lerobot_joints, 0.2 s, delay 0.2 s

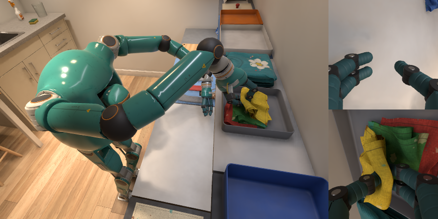R joints 105 39 -65 67 75 -77 -131, 666 -59 440, 58 14 -80, -81 0 -59, 0, tips 0 -7 142, 12 6 144, -12 6 144. L joints 68 57 -79 68 -45 49 -110, 555 196 89, 13 -67 -74, -36 -72 59, 31, tips 0 25 145, 12 -23 147, -12 -23 146. Torso joints 485. Base. Camera 526 -557 877, -20 67 -71, 97 22 -7
{"right_j1.pos": 105.4, "right_j2.pos": 39.5, "right_j3.pos": -64.9, "right_j4.pos": 67.3, "right_j5.pos": 75.4, "right_j6.pos": -76.6, "right_j7.pos": -130.6, "right_grip.pos": 0, "right_thumb_x.pos": 0.0, "right_thumb_y.pos": -7.0, "right_thumb_z.pos": 142.1, "right_index_x.pos": 11.5, "right_index_y.pos": 6.1, "right_index_z.pos": 144.3, "right_middle_x.pos": -11.5, "right_middle_y.pos": 5.9, "right_middle_z.pos": 144.1, "left_j1.pos": 68.0, "left_j2.pos": 56.6, "left_j3.pos": -79.1, "left_j4.pos": 67.7, "left_j5.pos": -45.0, "left_j6.pos": 48.7, "left_j7.pos": -109.7, "left_grip.pos": 24, "left_thumb_x.pos": 0.0, "left_thumb_y.pos": 24.8, "left_thumb_z.pos": 145.3, "left_index_x.pos": 11.5, "left_index_y.pos": -22.9, "left_index_z.pos": 146.7, "left_middle_x.pos": -11.5, "left_middle_y.pos": -23.2, "left_middle_z.pos": 146.3, "t1.pos": 485.3, "forward.pos": 0.0, "left.pos": 0.0, "turn_left.pos": 0.0}

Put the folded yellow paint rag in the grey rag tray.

{"right_j1.pos": 106.7, "right_j2.pos": 36.7, "right_j3.pos": -64.1, "right_j4.pos": 60.1, "right_j5.pos": 79.7, "right_j6.pos": -80.6, "right_j7.pos": -135.1, "right_grip.pos": 0, "right_thumb_x.pos": 0.0, "right_thumb_y.pos": 13.0, "right_thumb_z.pos": 129.5, "right_index_x.pos": 11.5, "right_index_y.pos": -11.0, "right_index_z.pos": 135.6, "right_middle_x.pos": -11.5, "right_middle_y.pos": -11.0, "right_middle_z.pos": 135.2, "left_j1.pos": 68.0, "left_j2.pos": 56.6, "left_j3.pos": -79.1, "left_j4.pos": 67.7, "left_j5.pos": -45.0, "left_j6.pos": 48.7, "left_j7.pos": -109.7, "left_grip.pos": 25, "left_thumb_x.pos": 0.0, "left_thumb_y.pos": 25.1, "left_thumb_z.pos": 145.3, "left_index_x.pos": 11.5, "left_index_y.pos": -23.7, "left_index_z.pos": 146.7, "left_middle_x.pos": -11.5, "left_middle_y.pos": -23.6, "left_middle_z.pos": 146.0, "t1.pos": 485.3, "forward.pos": 0.0, "left.pos": 0.1, "turn_left.pos": 0.0}
